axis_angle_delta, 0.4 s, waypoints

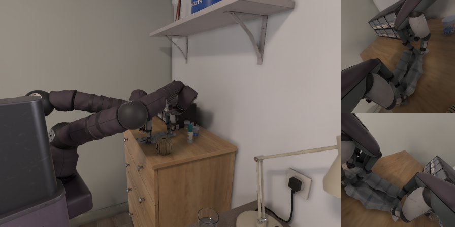R -20 -698 39, 5 4 -100, 99 -9 5, 0, tips 15 33 141, 15 47 142, 7 37 66, -9 37 57, -23 35 52. L -9 -569 26, -8 -3 -100, -76 65 4, 0, tips 15 -31 141, 15 -45 142, 7 -37 66, -9 -36 58, -23 -35 52. Camera -785 -61 410, 74 -62 -26, -64 -77 0

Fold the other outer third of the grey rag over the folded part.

right position: 2.3 -0.2 1.1; rotation: 0.08 1.00 -0.01 6.8; thumb: 0.2 2.0 -0.7; index: 0.4 -1.9 -1.0; middle: 0.0 0.0 0.0; ring: 0.0 0.0 0.0; little: 0.0 0.0 0.0
left position: 1.3 0.1 0.6; rotation: -0.20 0.90 0.39 6.3; thumb: 0.1 -1.4 -0.4; index: 0.2 1.3 -0.6; middle: 0.0 0.0 0.0; ring: 0.0 0.0 0.0; little: 0.0 0.0 0.0
